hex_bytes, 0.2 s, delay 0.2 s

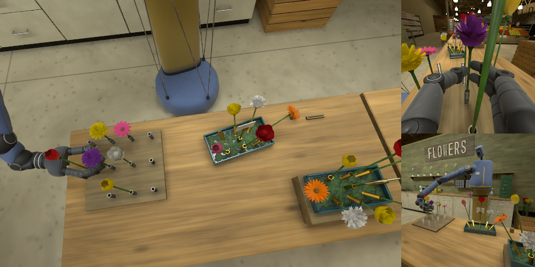R -385 785 179, 99 14 0, 0 1 -100, 1, tips 0 -11 177, 15 13 179, -15 13 178. Base. Camera 1711, -1 94 35, 100 1 0

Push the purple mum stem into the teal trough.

9177F57D6800800800FEF800800800800800800800800800800800800
